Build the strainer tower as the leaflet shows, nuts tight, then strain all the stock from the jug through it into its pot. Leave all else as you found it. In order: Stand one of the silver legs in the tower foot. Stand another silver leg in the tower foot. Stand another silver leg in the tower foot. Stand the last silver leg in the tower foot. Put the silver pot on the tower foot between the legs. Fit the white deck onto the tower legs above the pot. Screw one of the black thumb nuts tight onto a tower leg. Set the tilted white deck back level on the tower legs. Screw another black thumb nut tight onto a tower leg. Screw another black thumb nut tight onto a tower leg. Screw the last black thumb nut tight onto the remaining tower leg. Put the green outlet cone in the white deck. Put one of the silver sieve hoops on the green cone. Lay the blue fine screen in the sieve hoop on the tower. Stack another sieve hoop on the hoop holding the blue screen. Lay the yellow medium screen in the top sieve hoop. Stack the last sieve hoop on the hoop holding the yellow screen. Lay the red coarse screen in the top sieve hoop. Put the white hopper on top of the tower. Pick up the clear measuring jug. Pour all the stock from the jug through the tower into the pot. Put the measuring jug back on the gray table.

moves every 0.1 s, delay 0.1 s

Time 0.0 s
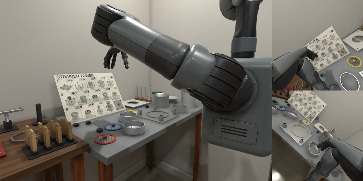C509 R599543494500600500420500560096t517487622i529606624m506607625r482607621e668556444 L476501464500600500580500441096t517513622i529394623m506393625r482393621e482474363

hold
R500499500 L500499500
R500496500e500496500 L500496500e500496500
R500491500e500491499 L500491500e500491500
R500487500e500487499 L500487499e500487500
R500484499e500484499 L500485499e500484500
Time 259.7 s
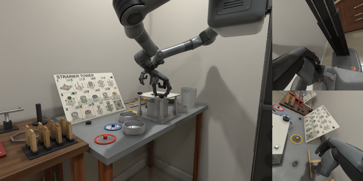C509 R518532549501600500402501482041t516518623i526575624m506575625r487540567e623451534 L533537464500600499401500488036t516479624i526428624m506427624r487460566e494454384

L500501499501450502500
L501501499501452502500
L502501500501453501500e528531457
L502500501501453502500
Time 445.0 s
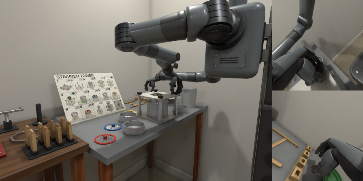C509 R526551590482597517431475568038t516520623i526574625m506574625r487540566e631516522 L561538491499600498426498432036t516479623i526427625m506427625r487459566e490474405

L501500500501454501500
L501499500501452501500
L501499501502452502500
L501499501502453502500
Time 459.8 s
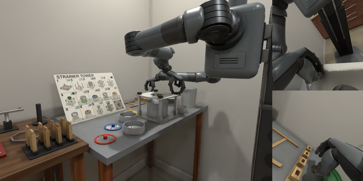C509 R526551590482597517431475568038t516520623i526574625m506574625r487540566e631516522 L562539491500600501403500523023t516473623i525433624m506434624r486458556e499478422

L501499499499489500500t500502500i500498500m500498500
L501499499500473501500t500504500i500496500m500495500r500500501
L500500499501460501500t501505500m500495500r500501505
L499500499501453501500
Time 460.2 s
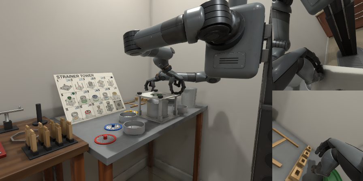C509 R526551590482597517431475568038t516520623i526574625m506574625r487540566e631516522 L563538491499600499400499505029t515476623i526430624m506431625r486458556e497477418

L499500500501453501500t501502500r500501505
L500500500501455501500r500501505e490500475
L501500500501456501500r500501505e494516478
L501499500501455501500
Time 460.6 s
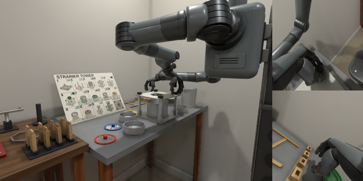C509 R526551590482597517431475568038t516520623i526574625m506574625r487540566e631516522 L562538491499600499420499440036t517479623i526428624m506427625r487459563e491474406

L501499500501454501500e504535490
L501499500502452502500r500500501
L501499500502451502500
L501499501501450502500
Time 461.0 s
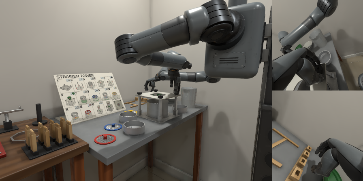C509 R526551590482597517431475568038t516520623i526574625m506574625r487540566e631516522 L563537491500600499476499403036t517479623i526428624m506427625r487460566e492487402

L500499501501452502500e522523529
L500498500501457503500e521513532
L500498500501467503500
L500499500500483502500
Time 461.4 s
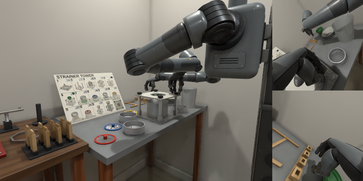C509 R526551590482597517431475568038t516520623i526574625m506574625r487540566e631516522 L563537491501600500545499411036t517479623i526428624m506427625r487460567e501497412

hold
hold
L500500500500500500500t500498500i500501500m500502500
L500501500t500495500i500504500m500505500
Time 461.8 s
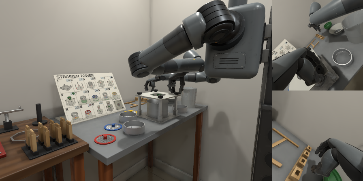C509 R526551590482597517431475568038t516520623i526574625m506574625r487540566e631516522 L563537491500600500558500419036t517479623i526428624m506427625r487460567e504499416

L501503500
Lt500496500i500504500m500505500
Lt500496500i500504500m500505500
Lt500496500i500504500m500505500
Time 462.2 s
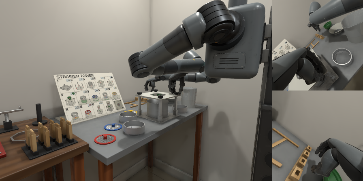C509 R526551590482597517431475568038t516520623i526574625m506574625r487540566e631516522 L563538491500600500558500419027t517475623i525431624m506432625r487460567e504500416

Lt500501500i500499500m500501500
Lt501488497i500505499m500506498r500500499
Lt503472490i499513496m500513494r500500497
Lt505460481i498520493m500520490
Lt505462482r500500497
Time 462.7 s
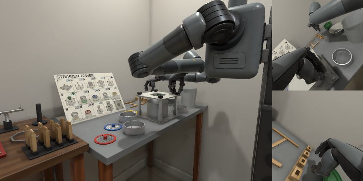C509 R526551590482597517431475568038t516520623i526574625m506574625r487540566e631516522 L563538491500600500558500419022t517472623i525434624m506434625r487460566e504500416

Lt505462482i498520493m500520491r500500497
Lr500500497
Lr500500497
hold
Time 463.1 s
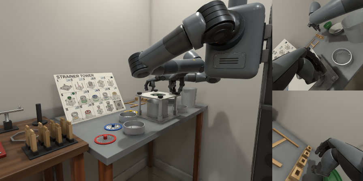C509 R526551590482597517431475568038t516520623i526574625m506574625r487540566e631516522 L563538491500600500558500419020t516471623i525434624m506435624r487460562e504500416

Lr500499497
hold
hold
L500500500500510500500r500499498
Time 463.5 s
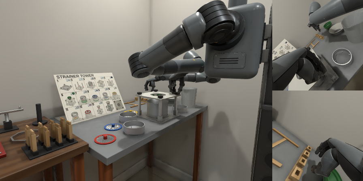C509 R526551590482597517431475568038t516520623i526574625m506574625r487540566e631516522 L563538491500600500558500419020t516470623i525434624m506434625r487459558e504500416

L500501500499523500500
L499501499499529499500
L499501499499530499500
L500502500499531499500
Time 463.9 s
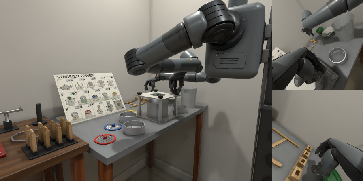C509 R526551590482597517431475568038t516520623i526574625m506574625r487540566e631516522 L563538491500600500533500406020t516471623i525434624m506434624r487458556e499496411

L500502500499530498500
L500502500500526498500
L500502500500521499500
L500502500499518499500
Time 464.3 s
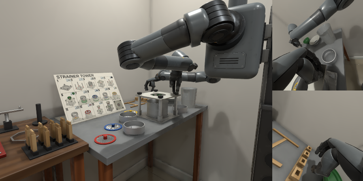C509 R526551590482597518431475568038t516520623i526574625m506574625r487540566e631516522 L563538491500600501490500400020t516471623i525434624m506435624r487458556e493490403

L500502501499517499500
L500502500499517499500
L500502500499517499500
L501503500499517499500
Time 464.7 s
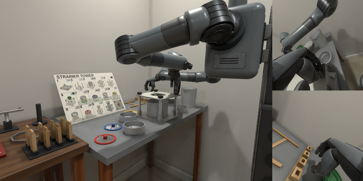C509 R526551590482597518431475568038t516520623i526574625m506574625r487540566e631516522 L563538491500600501464501407020t516471623i525434624m506435624r486458556e491485401

L501502500499517500500
L501502500499517500500
L501503500499517499500
L501502500499518499500
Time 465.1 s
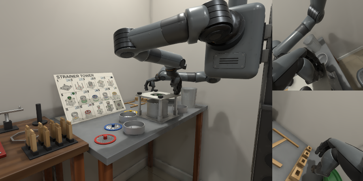C509 R526551590482597518431475568038t516520623i526574625m506574625r487540566e631516522 L563538491499600501442500418020t517471623i525434624m506435624r487458556e490479402

L501502500499518499500
L502502500499514500500
L502502499499509500500
L502502499499507500500
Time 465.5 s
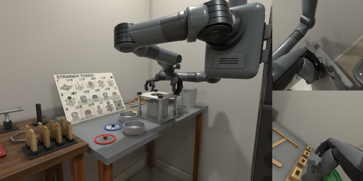C509 R526551590482597517431475568038t516520623i526574625m506574625r487540566e631516522 L563538491500600501425501434020t519471623i525434624m506436624r487458556e490475405

L502502499499507500500t501461482m500517492r500499500
L502502499499507500500
L502502499499506500500
L502502499499506499500
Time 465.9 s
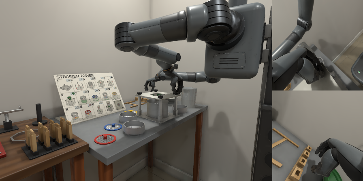C509 R526551590482597517431475568038t516520623i526574625m506574625r487540566e631516522 L562538491500600501419500442020t519471623i525434624m506436624r486457556e491474406

L502502499499507499500
L500500500500498501500t500461481
hold
hold
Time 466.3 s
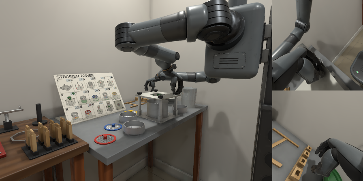C509 R526551590482597517431475568038t516520623i526574625m506574625r487540566e631516522 L562538491500600501417500444020t519471623i525434624m506436624r486457556e491474406

hold
hold
L501500500500502500500
L501500500500504500500t500462482
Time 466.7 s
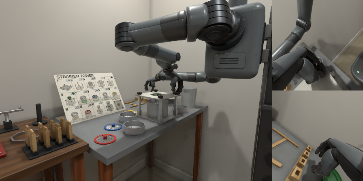C509 R526551590482597517431475568038t516520623i526574625m506574625r487540566e632516522 L562538491499600501418500443020t518471623i525434624m506436624r486457556e491474406

L500500500500506500500
L500500500499506500500
L501500500499505500500
L501500500500504500500
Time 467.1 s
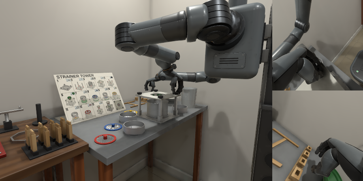C509 R526551590482597517431475568038t516520623i526574625m506574625r487540566e631516522 L562538491499600501415500447020t517471623i525433624m506436624r486457556e491474407

L501500499500503500500
L501500499500503500500
L501500499500503500500
hold
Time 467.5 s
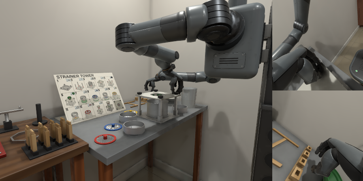C509 R526551590482597517431475568038t516520623i526574625m506574625r487540566e631516522 L562538491500600501413500451019t512470622i525433625m506437624r486457556e491474407

L501500499499503500500t507463482i498521492
L501500499499505500500
L502500499500506500500
hold
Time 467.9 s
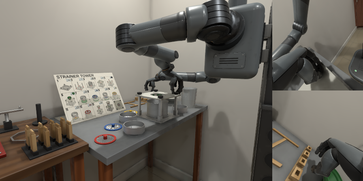C509 R526551590482597517431475568038t516520623i526574625m506574625r487540566e631516522 L562538491500600501411500454019t512470622i525433625m506437624r486457556e491474408

L502499498500503500500t507463482i498522492
L502499498500503500500
L502500498500503500500
L502499498500503500500
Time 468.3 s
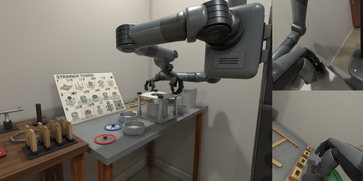C509 R526551590482597517431475568038t516520623i526574625m506574625r487540566e631516522 L562538492500600502409501458019t514470622i525433625m506437624r486457556e492475408

hold
L502500498499502500500t507463482
hold
hold
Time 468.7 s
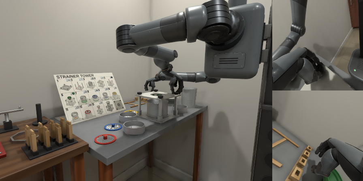C509 R526551590482597517431475568038t516520623i526574625m506574625r487540566e631516522 L562538492500600501409501460019t514470623i525433625m506437624r486457556e492475409

L501500499500500500500
hold
hold
hold
L500500500500500500500
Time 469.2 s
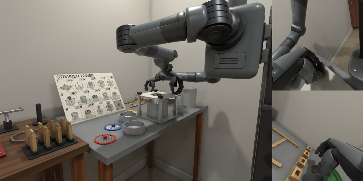C509 R526551590482597517431475568038t516520623i526574625m506574625r487540566e631516522 L562538492500600501409501459019t515470623i525433625m506437624r486457556e492475409

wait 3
Lt507462482i498523492m500515493
Lt504480493i499512497m500508497
Lt499500500i500501500m500501500
Lt500501500i500499500m500499500
Lt499501500i500498500m500498500
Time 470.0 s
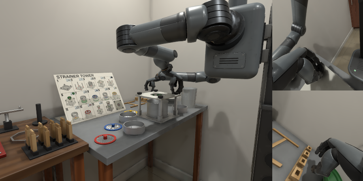C509 R526551590482597517431475568038t516520623i526574625m506574625r487540566e631516522 L562538492500600501409501459021t515471623i525432625m506437624r486457556e492475409

Lt500501500i500498500
Lt500502500i500498500m500498500
Lt501508500i501493500m500491500r500502504
Li501494500m500489500r500503506
Lt501505500i500497500m500492500r500503507
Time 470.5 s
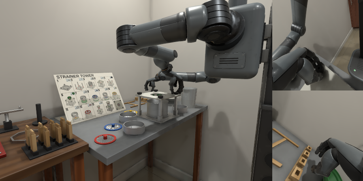C509 R526551590482597517431475568038t516520623i526574625m506574625r487540566e631516522 L562538492500600501409501459029t515475623i526428625m506433624r486457557e492475409

Li500502500m500498500r500501506
Lr500500504
hold
Lr500500501
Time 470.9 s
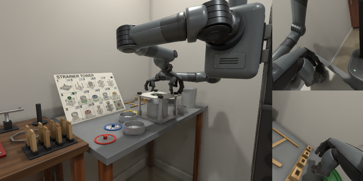C509 R526551590482597517431475568038t516520623i526574625m506574625r487540566e631516522 L562538492500600501409501459039t516480623i526426625m506425624r487460565e492475409

Lr500500501
Lt501500500
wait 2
Rt501504501i500495500m500494500
hold
Rt500504500i500495500m500494499
Rt500505500i500496500m500497500
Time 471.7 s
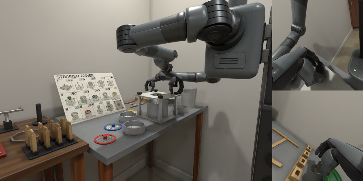C509 R526551590482597517431475568031t517522624i526570625m506569625r487540566e631516522 L562538492500600501409501459038t517481623i526426625m506426624r487460567e492475409

Rt500508498i500496499m500496498
Rt500501500i500498500m500499500
Rt500504499i500498499m500498499
Rt501511498i500494499m500495499r500500498
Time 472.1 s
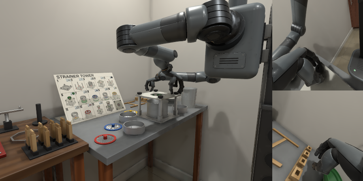C509 R526551590482597517431475568021t517528623i525566624m506565624r487540566e631516522 L562538492500600501409501459038t517481623i526426625m506426624r487460567e492475409

R501499501500502500500t500501500i500499500m500499500r500500501 L501493499500501500500
R504499502500506500500t500496501i500502501m500503501r500500501 L502482498500502500500
R506499503500511500500 L500477498500500500500
R508499504501514500500 L497478499500498500500
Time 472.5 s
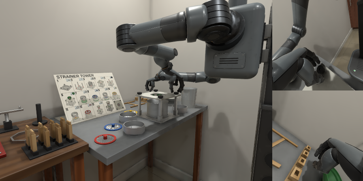C509 R527551591482597518434475570017t517531623i525564624m506564624r487540566e631517522 L562534491500600501408501460038t517481623i526426625m506426624r487460567e492474409

R510499505501516500500 L489482500500495500500
R510500506500518500500 L478487499500490500500
R510500507500519500500 L467490498500486500500
R509499507501518500500 L459491496499484500500
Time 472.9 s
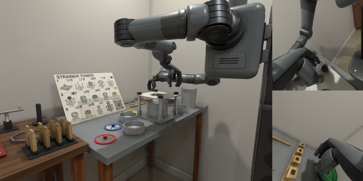C509 R531551593487597522453475584023t517527623i525566625m506567624r487540567e629520519 L557526491500600501412501453038t517481623i526426625m506426624r487460567e490470404

R509499507501518499500 L456492494500482500500e492488469
R509499508500519499500 L455494493500481501500
R509498509500519500500 L455495492500482501500
R509498509501518500500 L455496490500482500500
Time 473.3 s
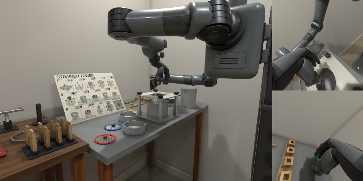C509 R536550597495597525482475595023t517527623i525566625m506567624r487540567e621522517 L536523489499600501430500429038t517481623i526426625m506426624r487460567e486465387

R508498509501518500500 L455496489500481500500
R508498509501518499500 L454496487499481500500
R507498509500518499500 L455497486499482500500
R506498510500516500500 L456499485500482501500
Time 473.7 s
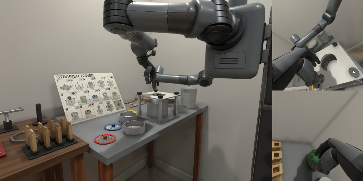C509 R540550602502597526508474596023t517527623i525566625m506567624r487540567e612520517 L515521483500600500452500412038t517481623i526426625m506426624r487460567e486462374

R504498508501513500500 L457500484500481501500e505491474
R503498506501510499500e488492503 L458500482500481500500
R502499504500506500500 L459499482500482500500
R501499502500503500500 L462500481500483500500
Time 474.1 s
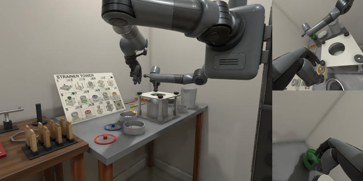C509 R542549605507597525525474593023t517527623i525566625m506567624r487540567e607518518 L499521477500600500476500403038t517481623i526426625m506426624r487460567e488460365

L469502483499486500500
R500500499 L476501487500489501500
L485501492500493501500
hold
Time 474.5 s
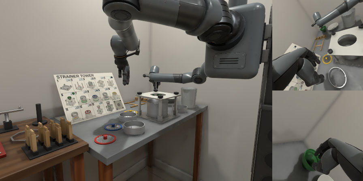C509 R542549605507597525527474593023t517527623i525566625m506567624r487540567e606517518 L483522470500600500499500400038t517481623i526426625m506426624r487460567e491458357

hold
hold
hold
hold
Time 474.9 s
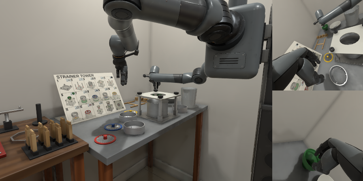C509 R542549605507597525527474593023t517527623i525566625m506567624r487540567e606517518 L483522470500600500500500400038t517481623i526426625m506426624r487460567e491458357

R505506502
R509513503
R507519502
R503521500 L500499500
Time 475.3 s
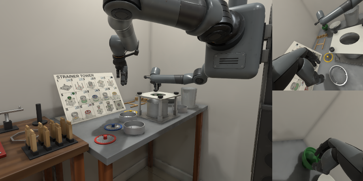C509 R544553606507597525527474593023t517527623i525566625m506567624r487540567e608518518 L483522470500600500500500400038t517481623i526426625m506426624r487460567e491458357

R500520499
R500516500500499500500
R500509500
hold
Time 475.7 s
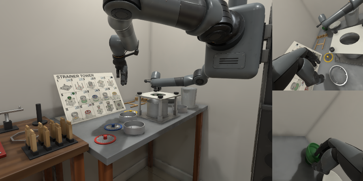C509 R544561606507597525526474593023t517527623i525566625m506567624r487540567e608519516 L483521469500600500500500400038t517481623i526426625m506426624r487460567e491458357

hold
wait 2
R499500497
R499500495
R499500496
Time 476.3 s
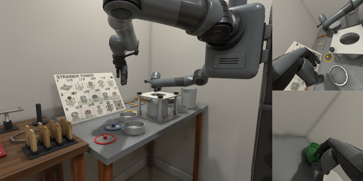C509 R544561605507597525526474593023t517527623i525566625m506567624r487540567e608519516 L483521470500600500500500400038t517481623i526426625m506426624r487460567e491458357

hold
hold
hold
Rt500505500i500495500m500495500
R500500500
